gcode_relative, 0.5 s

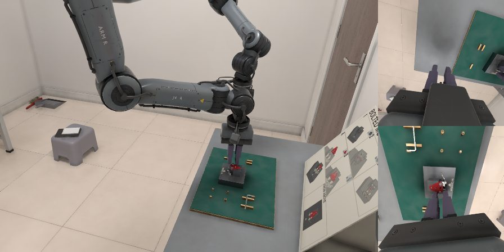R 368 -8 71, 0 -1 -100, -99 -17 0, 13. L 362 202 122, 0 0 -100, 0 -100 0, 20. Base. Camera 380 -804 629, -18 85 -49, 97 22 3

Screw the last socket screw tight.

T1 G91 G1 X-6.7 Y-5.2 Z-0.1 A-0.1 B0.0 C45.5 S0.0
